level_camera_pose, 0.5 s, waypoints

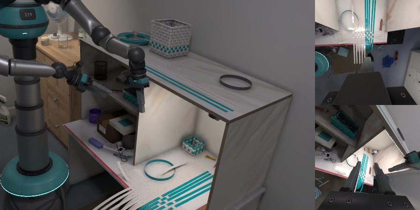R -166 602 1256, 83 49 27, 55 -64 -54, 40. L -1 613 1155, 19 97 -17, 69 -25 -67, 0. Camera 1569, 5 45 89, 99 -11 0
R458650564583549527555436446040 L500653539519597483569475433000

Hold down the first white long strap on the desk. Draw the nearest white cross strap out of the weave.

R458683564 L500685539
